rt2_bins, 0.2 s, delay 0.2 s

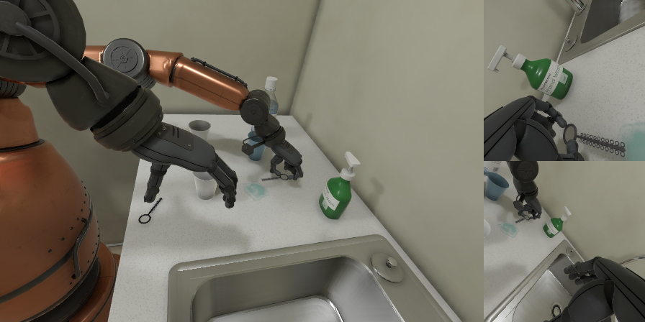R 461 -230 216, 0 0 -100, 100 0 0, 81, tips 13 -10 103, 18 89 104, 3 90 105, -11 90 102. L 727 -24 36, 9 6 -99, -84 54 -4, 12, tips 14 -21 91, 15 -55 92, 5 -37 54, -8 -34 50. Camera 456 -447 443, 25 75 -61, 97 -22 12

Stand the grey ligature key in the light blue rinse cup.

0 128 128 128 128 128 128 0 128 128 128 128 128 128 128 128 128 128 128 128 127 135 144 138 110 128 255 128 128 128 128 128 128 128 128 128 128 128 128
